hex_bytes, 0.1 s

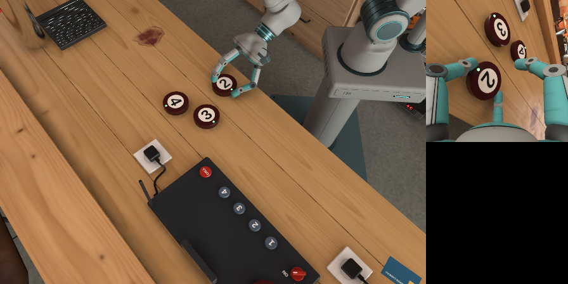R 33 886 705, -65 59 -48, -75 -41 52, 87, tips 0 -54 179, 43 25 178, -47 31 179. Camera 926, 0 88 48, 100 0 0

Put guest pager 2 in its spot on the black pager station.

800800800800800800E8780089C7B57447987898B1797777
